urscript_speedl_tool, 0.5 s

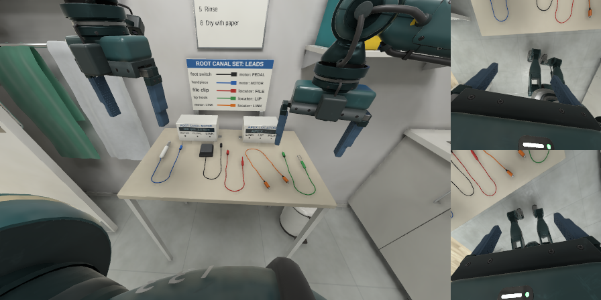R 176 191 260, 0 100 0, 94 0 -33, 110. L -172 127 271, 0 100 0, 94 0 -33, 110. Base. Camera 1353, 0 62 78, 100 0 0

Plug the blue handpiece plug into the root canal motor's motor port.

speedl(in_tool([0.000, 0.000, 0.000, 0.00, 0.00, 0.00]), a=5) # right
rq_move(0) # right
speedl(in_tool([0.000, 0.000, 0.000, 0.00, 0.00, 0.00]), a=5) # left
rq_move(0) # left
set_base([0.215, 0.051, 0.286])
